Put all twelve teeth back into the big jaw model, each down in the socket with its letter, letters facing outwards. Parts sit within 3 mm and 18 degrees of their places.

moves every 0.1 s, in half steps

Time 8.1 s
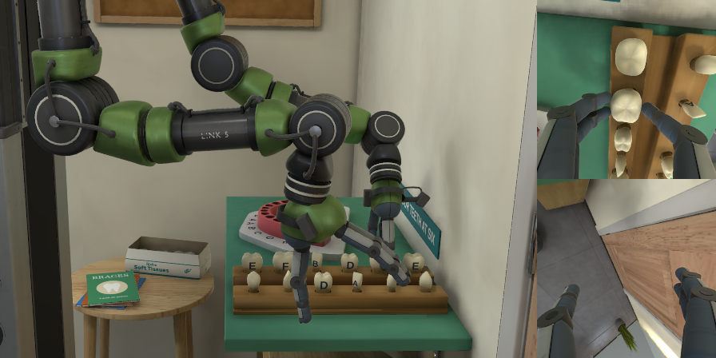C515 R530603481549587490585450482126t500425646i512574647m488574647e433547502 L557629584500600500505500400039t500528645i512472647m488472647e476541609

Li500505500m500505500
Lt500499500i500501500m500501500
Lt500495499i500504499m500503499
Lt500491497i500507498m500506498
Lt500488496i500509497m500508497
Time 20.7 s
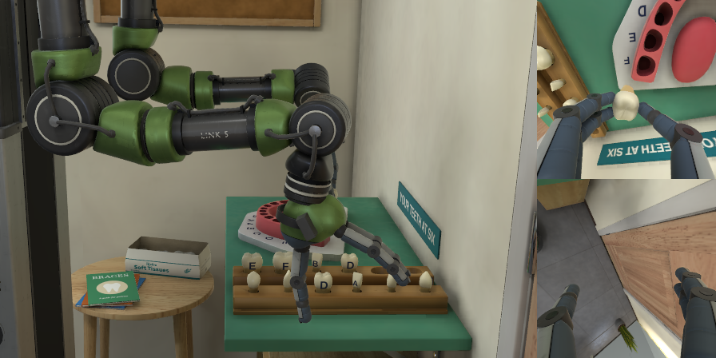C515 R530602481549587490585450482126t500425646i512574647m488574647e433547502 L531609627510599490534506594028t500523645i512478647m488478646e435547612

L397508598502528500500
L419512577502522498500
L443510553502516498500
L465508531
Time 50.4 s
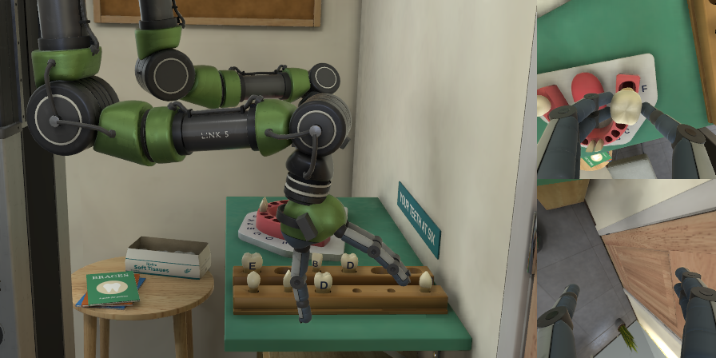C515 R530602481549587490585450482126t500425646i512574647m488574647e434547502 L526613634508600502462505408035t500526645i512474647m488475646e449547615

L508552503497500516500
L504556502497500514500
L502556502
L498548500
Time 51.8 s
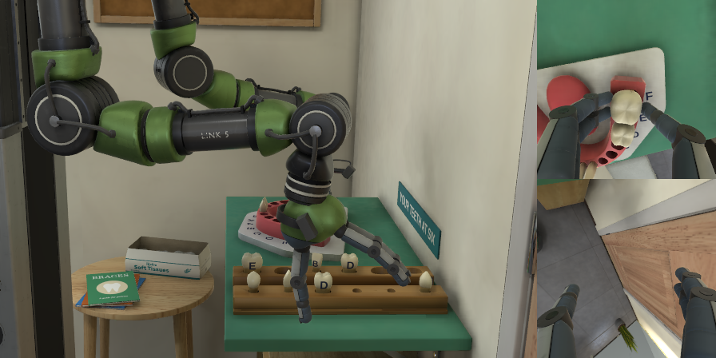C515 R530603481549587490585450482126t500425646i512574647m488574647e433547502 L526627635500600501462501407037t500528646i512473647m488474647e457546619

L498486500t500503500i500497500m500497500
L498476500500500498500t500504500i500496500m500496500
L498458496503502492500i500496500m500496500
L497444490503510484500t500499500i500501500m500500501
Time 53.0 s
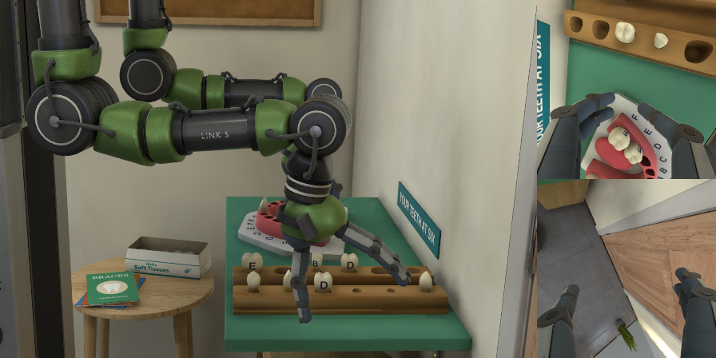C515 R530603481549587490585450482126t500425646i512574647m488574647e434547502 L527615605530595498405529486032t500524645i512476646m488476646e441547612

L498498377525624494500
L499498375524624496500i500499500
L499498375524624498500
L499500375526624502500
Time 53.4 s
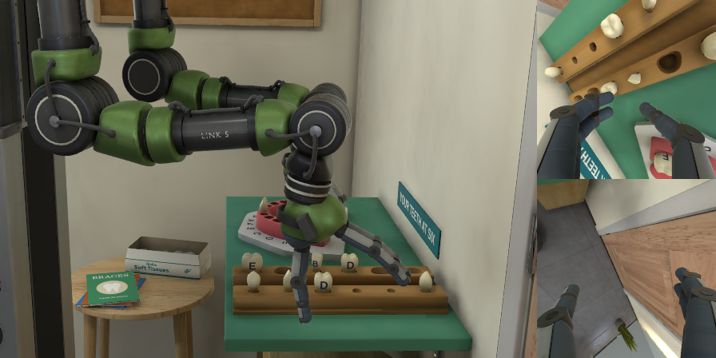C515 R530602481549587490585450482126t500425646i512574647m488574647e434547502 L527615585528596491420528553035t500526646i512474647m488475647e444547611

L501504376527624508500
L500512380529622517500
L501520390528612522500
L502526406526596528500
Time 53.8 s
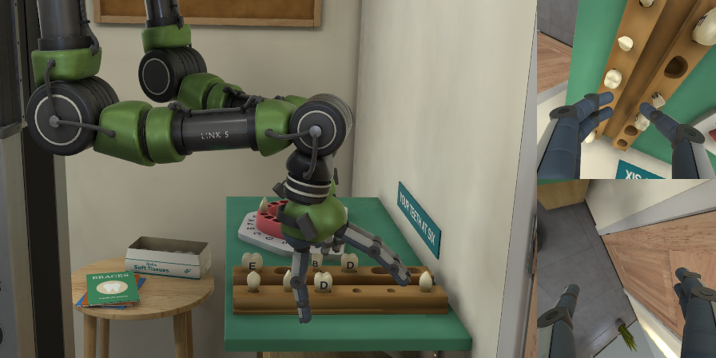C515 R530603481549587490585450482126t500425646i512574647m488574647e434547502 L527617566514599493469511594035t500526646i512474647m488475647e454546604

L500524432522570528500
L500520456516546523500
L498512478511524515500
hold
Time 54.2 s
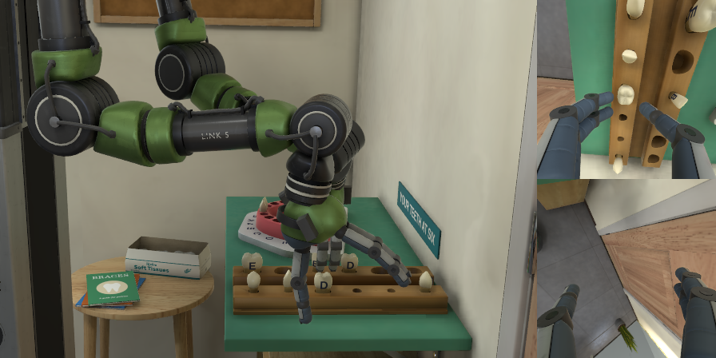C515 R530603481549587490585450482126t500425646i512574647m488574647e433547502 L527621559500600500494500600035t500526646i512474647m488475647e463543595

hold
hold
hold
hold
L498510502498500500500
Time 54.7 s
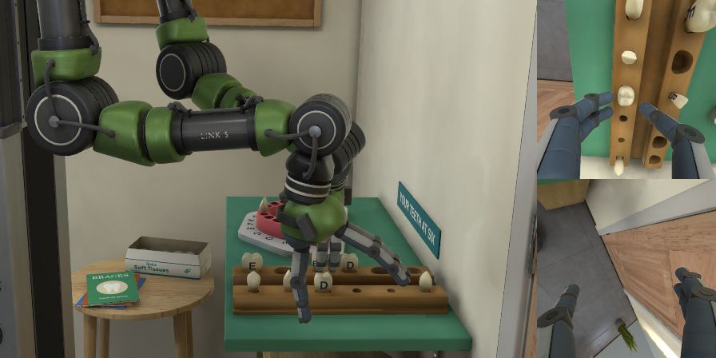C515 R530603481549587490585450482126t500425646i512574647m488574647e433547502 L527621559500600501494499600035t500526646i512474647m488475647e464543594

L498522502
L496538502
L498544502t500496500i500504500m500504500
L498540502t500495500i500505500m500505500
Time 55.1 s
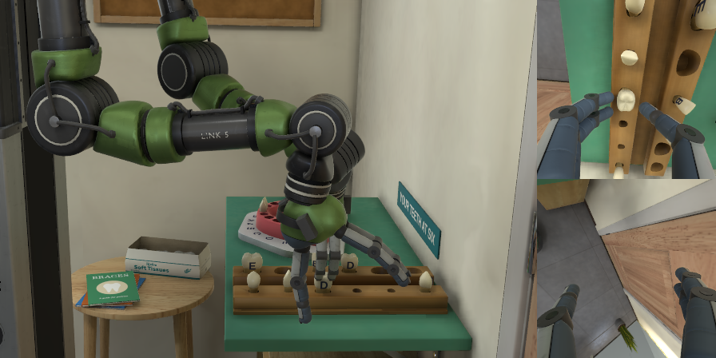C515 R530603481549587490585450482126t500425646i512574647m488574647e433547502 L527626559500600500494500600034t500526646i512475647m488475647e465542593

L498528502t500495500i500505500m500505500
L498516502t500495500i500505500m500505500
L498508502t500495500i500505500m500505500
Lt500499500i500505500m500502500
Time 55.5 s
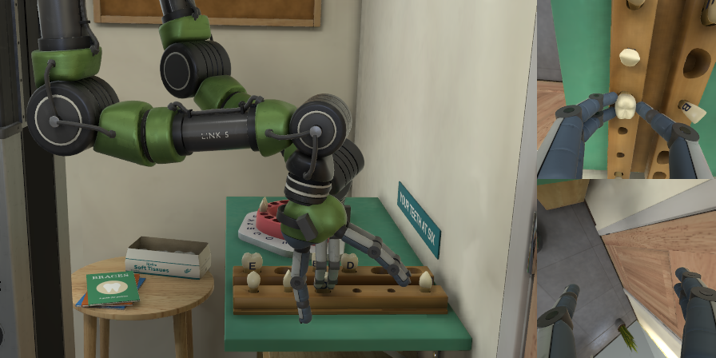C515 R530603481549587490585450482126t500425646i512574647m488574647e433547502 L527629559500600500494500600023t500520646i512480647m488480647e466542592

Lt500497499i500502499m500502499
Lt500493497i500504498m500505498
L498502502t500489496i500507497m500508497
Lt500489496i500508497
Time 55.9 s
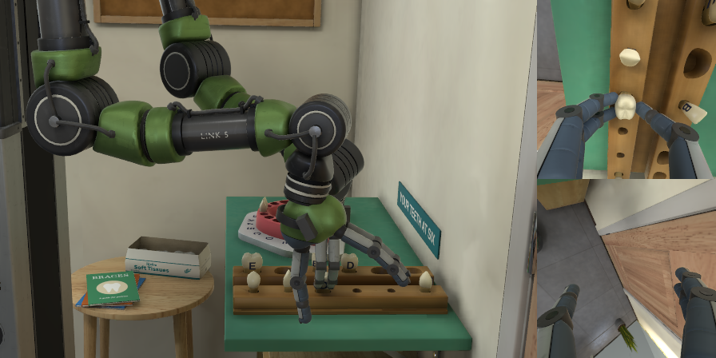C515 R530603481549587490585450482126t500425646i512574647m488574647e433547502 L527630559500600500494500600021t500519645i512481646m488481646e466542592

hold
L498492502
L498480502
L498452504
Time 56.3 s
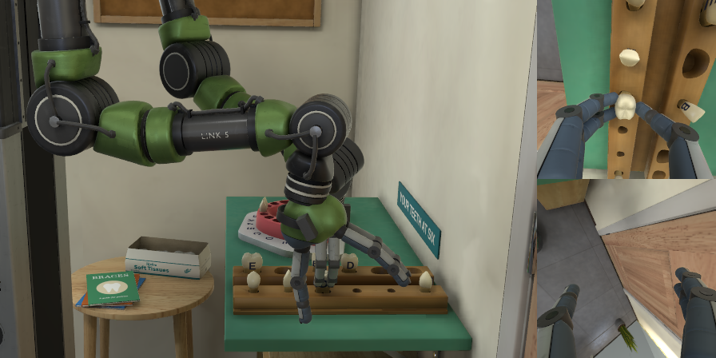C515 R530603481549587490585450482126t500425646i512574647m488574647e433547502 L527628559500600500495500600021t500519645i512481646m488481646e465542593

L497418510500502500500
L489398537500508500500
L481398579500518500500
L469420624500528500500
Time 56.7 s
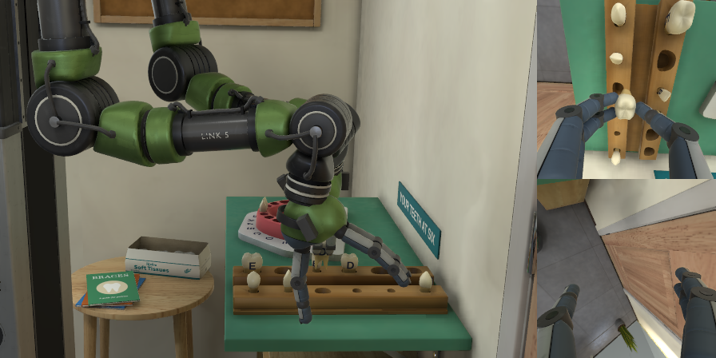C515 R530603481549587490585450482126t500425646i512574647m488574647e433547502 L526613566500600499500501600021t500519645i512481646m488481646e459544599

L462448659500536500500
L457474679500542500500
L456488687502544500500
L456496689502544500500
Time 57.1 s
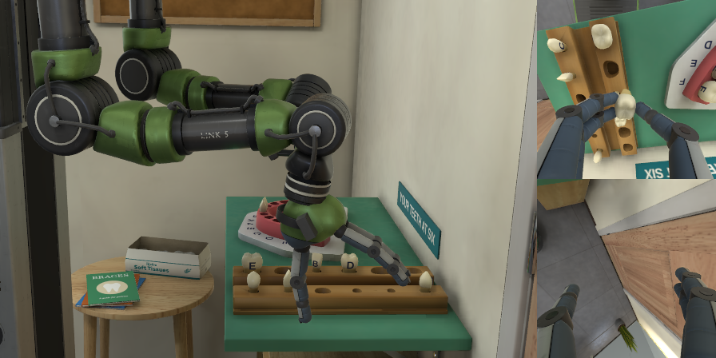C515 R530602481549587490585450482126t500425646i512574647m488574647e433547502 L520609593499600498522502597021t500519645i512481646m488481646e441547613

L456498689502544498500
L454500689502544498500
L454502687502544498500
L457506675504542498500
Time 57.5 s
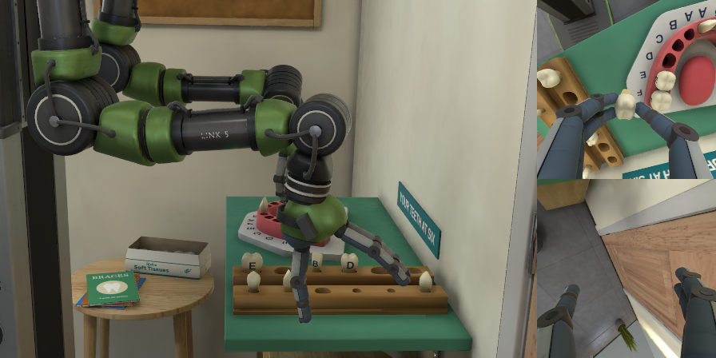C515 R530602481549587490585450482126t500425646i512574647m488574647e434547502 L513609623499600498545502589021t500519645i512481646m488481646e422545615

L463510655504538498500
L469512624504530496500
L478512588502520496500
L485508553502512498500
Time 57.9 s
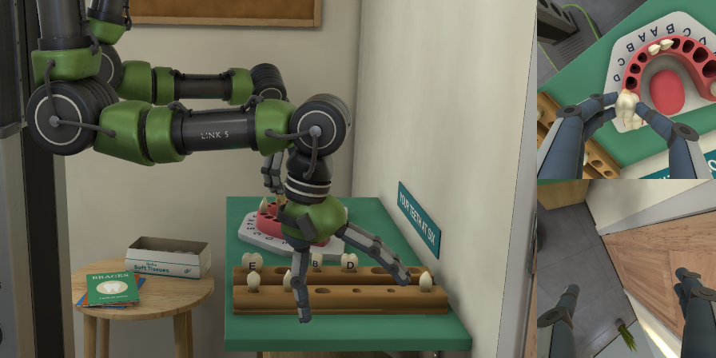C515 R530603481549587490585450482126t500425646i512574647m488574647e434547502 L508611642499600499558501581021t500519645i512481646m488481646e416543606

hold
L495502512
L498500504
L498500502
hold
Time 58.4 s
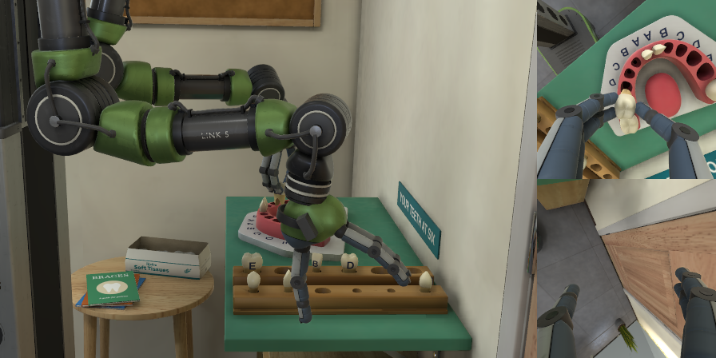C515 R530603481549587490585450482126t500425646i512574647m488574647e434547502 L508611644499600500560501580021t500519645i512481646m488481646e416543604

L498500500
L498510502
L498524502
L498540502498500500500
L498554502
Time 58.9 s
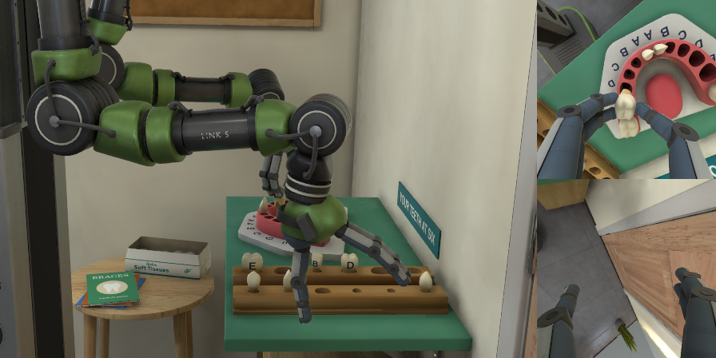C515 R530603481549587490585450482126t500425646i512574647m488574647e434547502 L508614644499600500560501580021t500519645i512481646m488481646e417543604

L498558502
L496558500
L496550500
L498540500
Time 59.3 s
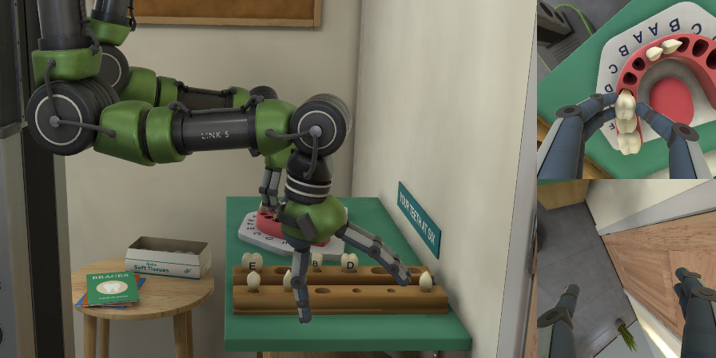C515 R530603481549587490585450482126t500425646i512574647m488574647e434547502 L508624644499600499560502580021t500519645i512481646m488481646e419544605

L498528500
L498518500
hold
hold
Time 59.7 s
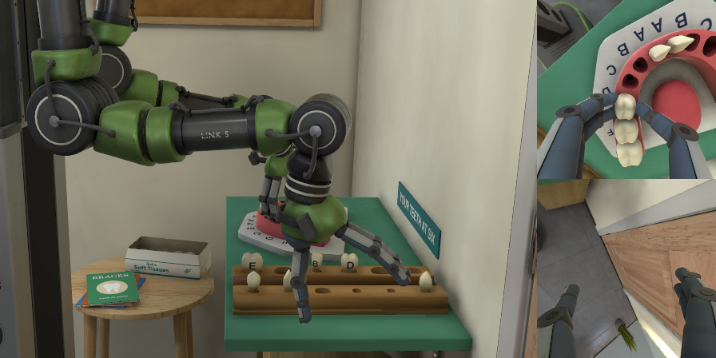C515 R530602481549587490585450482126t500425646i512574647m488574647e434547502 L508628644499600499560501580021t500519645i512481646m488481646e420544605

hold
Lt500493498i500506498m500506498
L498498502t500498499i500502499m500502499
Lt500501500i500499500m500499500
L498494500t500502500i500498500m500498500
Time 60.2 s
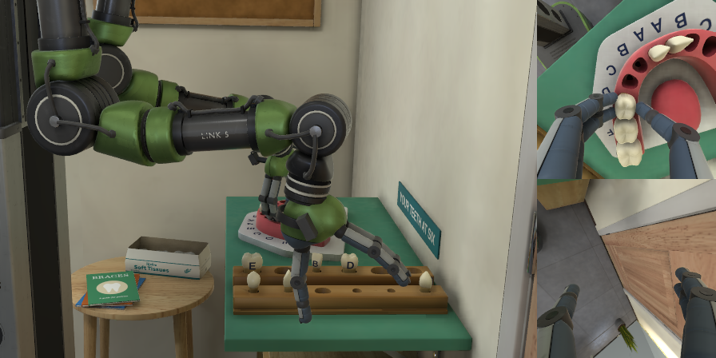C515 R530603481549587490585450482126t500425646i512574647m488574647e434547502 L508627644499600499560501580024t500521645i512480646m488480646e420544605

L498488500t500503500i500497500m500497500
L498476500t500504500i500496500m500496500
L498458496
L501444488t500498500i500503500m500503500
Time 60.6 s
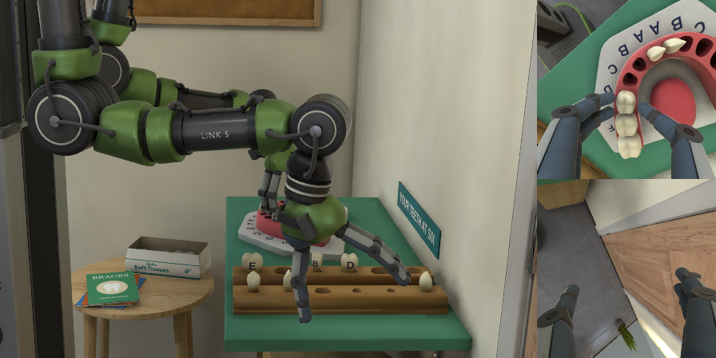C515 R530602481549587490585450482126t500425646i512574647m488574647e434547502 L508623644499600499560501580031t500524645i512476646m488476646e419544605

L512444457500494500500i500503500m500503500
L523456422498488500500t500498500
L532474382498482502500t500498500
L541486355496478502500t500495499i500504499m500504499
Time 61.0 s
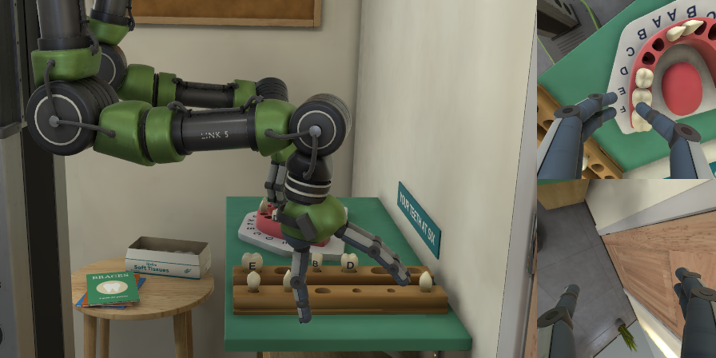C515 R530602481549587490585450482126t500425646i512574647m488574647e434547502 L512617631499600498555502584024t500521645i512479646m488480646e418544609

L546494339496476502500t500499500i500501500m500501500
L548498334496476502500t500496499i500504499m500504499
L549502332496476502500t500502501i500499501m500499501
L546506333496476502500
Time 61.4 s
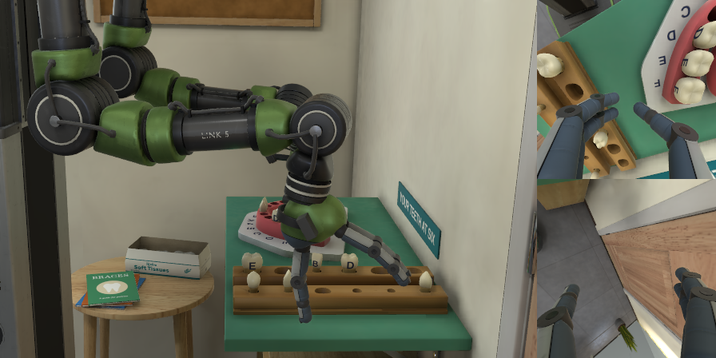C515 R531603481549587490585450482126t500425646i512574647m488574647e434547502 L520617605499600497543503590020t500519645i512481646m488482646e429546615

L541514349496478502500
L533520370496480502500
L524520406496486502500
L515516439
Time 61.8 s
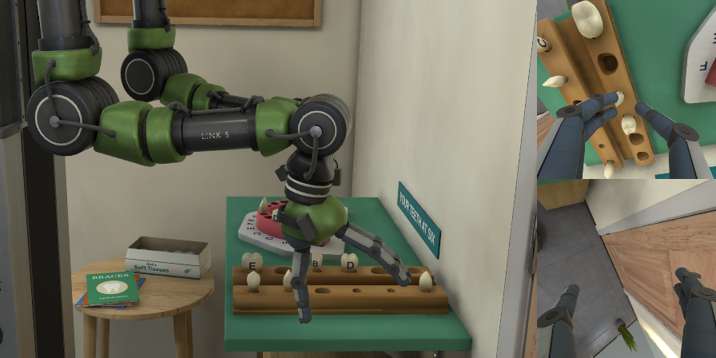C515 R531603481549587490585450482126t500425646i512574647m488574647e434547502 L525620585499600495534505594023t500520645i512480647m488481647e444547611

L507508468498496502500
hold
hold
hold
hold
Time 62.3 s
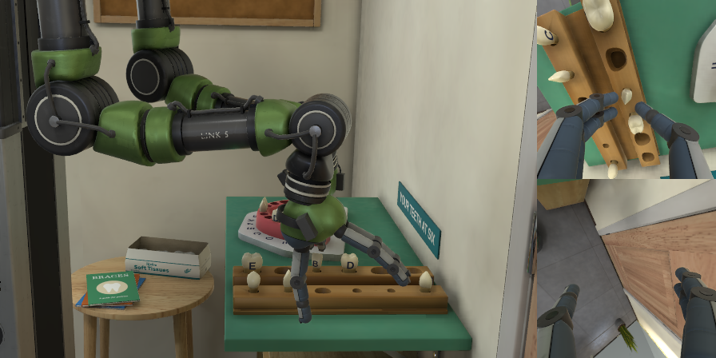C515 R530602481549587490585450482126t500425646i512574647m488574647e433547502 L526620583498600495532506594023t500520645i512480647m488481647e447547609

L498512500500498500500
L496524500
L496540502
L496548502498498500500t500496500i500505500m500505500
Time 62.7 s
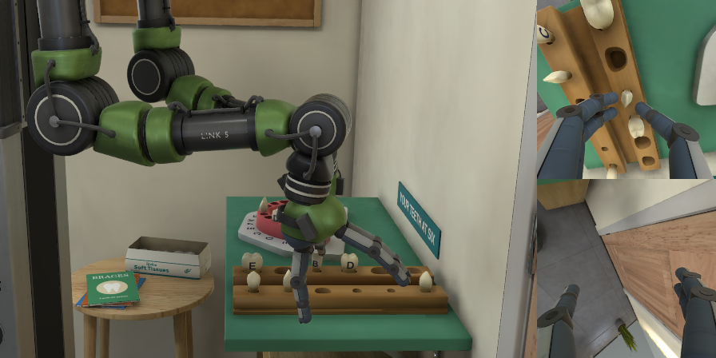C515 R530603481549587490585450482126t500425646i512574647m488574647e434547502 L526624582498600495532506595023t500520645i512480647m488481647e448547609

L498542502t500495500
L498530502t500495500i500506500m500506500
L498518500t500495500i500506500m500506500
Lt500495500i500506500m500506500
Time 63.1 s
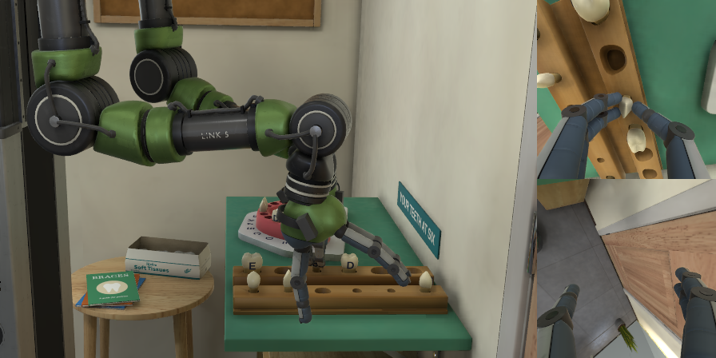C515 R530603481549587490585450482126t500425646i512574647m488574647e434547502 L526629583498600494531506595012t500515645i512486647m488486647e449547608

Lt500501500i500501500m500506500
Lt500497499i500503499m500502499
Lt500494497i500505497m500504497
Lt500491497
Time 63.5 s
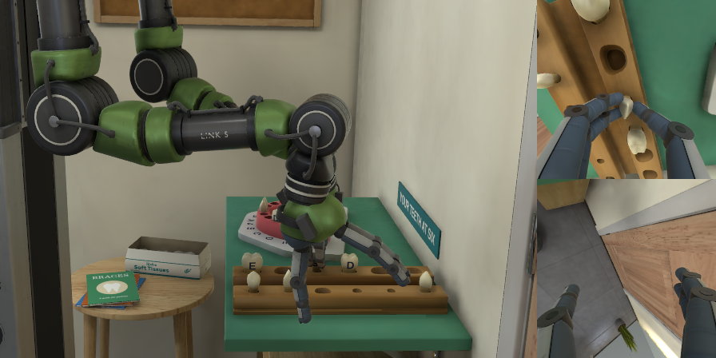C515 R530603481549587490585450482126t500425646i512574647m488574647e434547502 L526630582498600494531506595010t500515645i512488647m488488647e449547608

L498502502t500492497m500504498
Lt500493498
L498494502i500506498
L498480500t500494498
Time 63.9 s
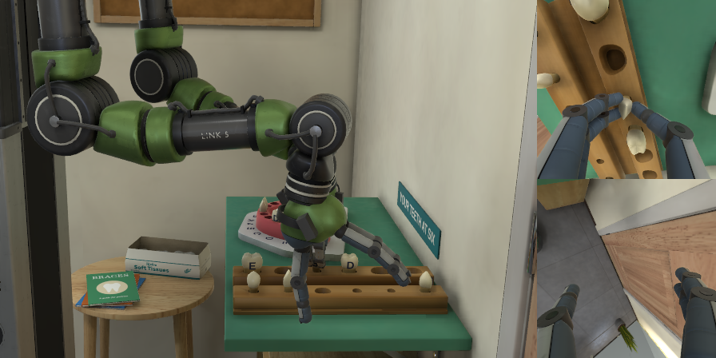C515 R530603481549587490585450482126t500425646i512574647m488574647e434547502 L526630583498600494531506595009t500514645i512487646m488488646e449547608

L496452502498498496500
L496416504497492490500
L491394515493472483500
L483392529488440477500
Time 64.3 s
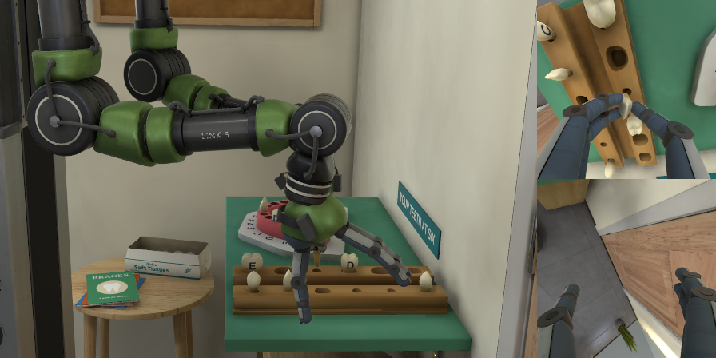C515 R531603481549587490585450482126t500425646i512574647m488574647e433547502 L526619583503600493527506596009t500514645i512487646m488488646e444547611

L478414544482408474500
L473444556474384476500
L472470564470370479500
L472486568467364487500
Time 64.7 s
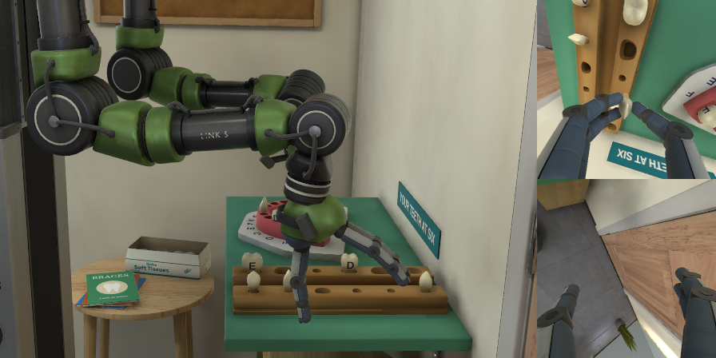C515 R530602481549587490585450482126t500425646i512574647m488574647e434547502 L522608591522597487473519594009t500514645i512487646m488488646e435547615

L472492568464362493500
L472496568462362499500
L472496568462362501500
L472498568460364503500
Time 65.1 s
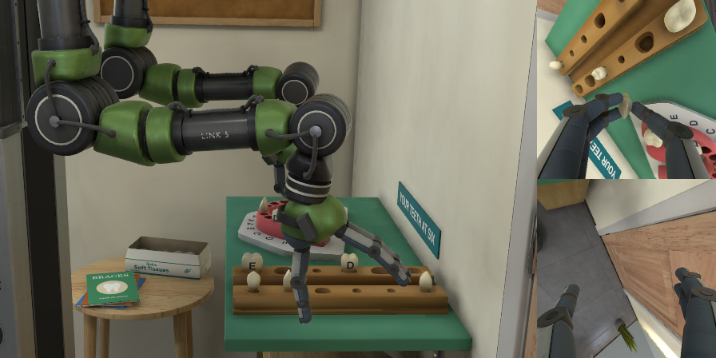C515 R530603481549587490585450482126t500425646i512574647m488574647e434547502 L519607601535593490418535544009t500514645i512487646m488488646e429546614

L474498566459364505500
L474500566459366511500
L476500564461364515500
L474500564462364517500
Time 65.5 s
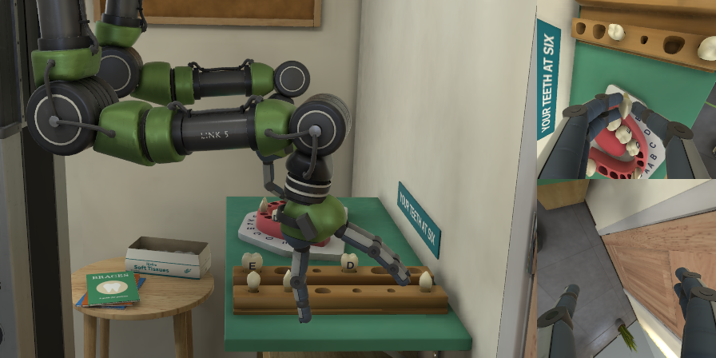C515 R530602481549587490585450482126t500425646i512574647m488574647e434547502 L515607612536593496411533468009t500514645i512487646m488488646e425546610

L474500564464364519500
L474502566466364521500
L476502566468362521500
L476502566470360524500
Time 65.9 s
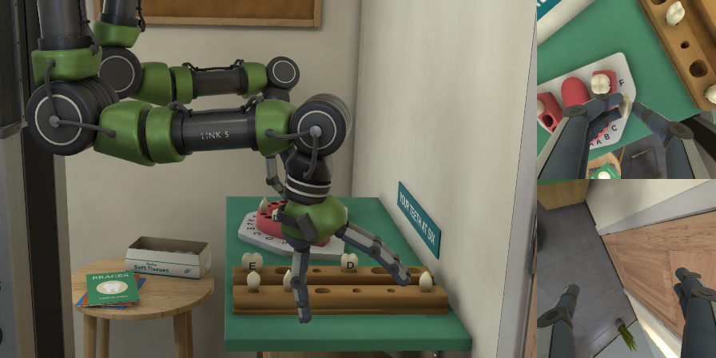C515 R530603481549587490585450482126t500425646i512574647m488574647e434547502 L511608623526596502457513411009t500514645i512487646m488488646e424545605

L476502564472360524500
L476504564476358524500
L476504564480358524500
L476504564482358523500
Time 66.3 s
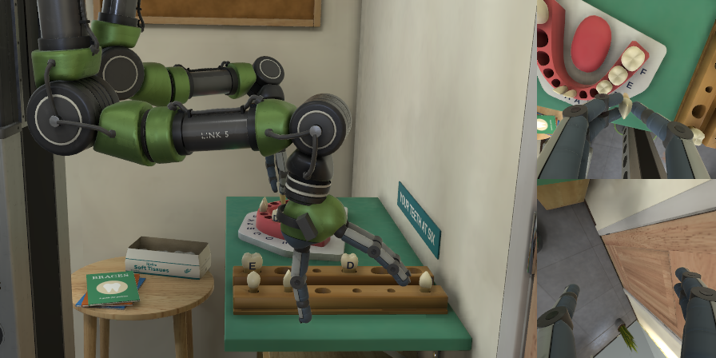C515 R530602481549587490585450482126t500425646i512574647m488574647e434547502 L508608633511599502532499405009t500514645i512487646m488488646e425545601

L474502566486358519500
L474502566490358517500
L474502564495358516500
L476504564499358512500
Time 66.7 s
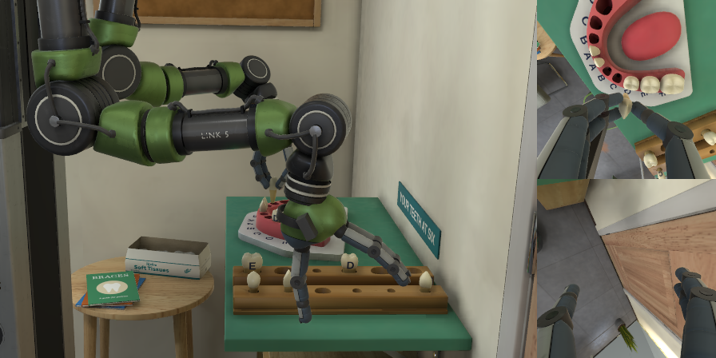C515 R530602481549587490585450482126t500425646i512574647m488574647e434547502 L503609644499600499590501456009t500514645i512487646m488488646e423544596

L479506560503368508500
L481510555505382506500
L484510543506408504500
L489510529504436502500
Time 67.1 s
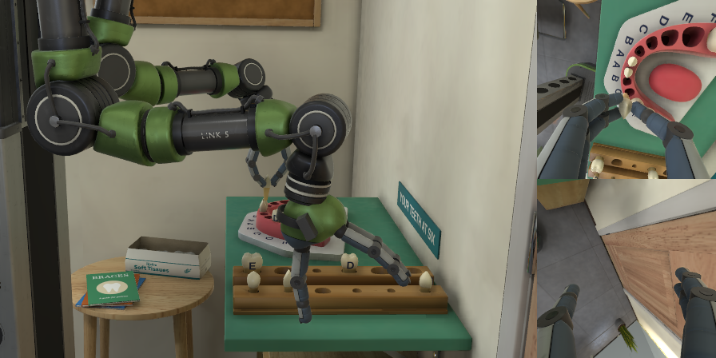C515 R530603481549587490585450482126t500425646i512574647m488574647e434547502 L500611653495600497597506523009t500514645i512487646m488488646e421543595

L492506517504462500500
L495504510
hold
hold
